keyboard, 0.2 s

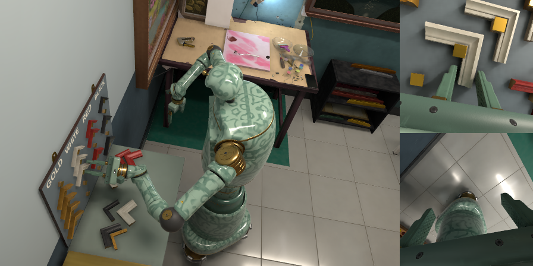R 27 1396 1377, 0 100 -1, 56 1 83, 110. L -322 1135 782, -98 -20 -5, 10 -70 71, 32. Base. Camera 1389, 9 74 67, 99 -12 0

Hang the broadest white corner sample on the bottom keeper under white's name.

L> d9 r1 s1
